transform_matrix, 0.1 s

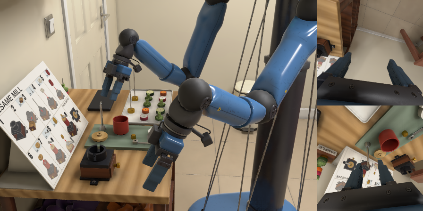R 554 -276 1005, 49 8 -87, -23 97 -3, 40. L 739 261 1049, 41 -22 -88, 55 83 5, 94. Base. Camera 1151 876 1592, -52 -73 -44, -81 59 -1
right matrix: -0.840 -0.226 0.493 0.554 -0.213 0.974 0.084 -0.276 -0.499 -0.034 -0.866 1.005; gripper: 0.040
left matrix: -0.727 0.548 0.414 0.739 0.506 0.835 -0.216 0.261 -0.464 0.053 -0.884 1.049; gripper: 0.094
base: 0.000 0.000 0.000

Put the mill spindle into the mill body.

right matrix: -0.854 -0.166 0.494 0.557 -0.145 0.986 0.081 -0.280 -0.500 -0.003 -0.866 0.999
left matrix: -0.727 0.548 0.414 0.739 0.506 0.835 -0.216 0.262 -0.464 0.052 -0.884 1.048
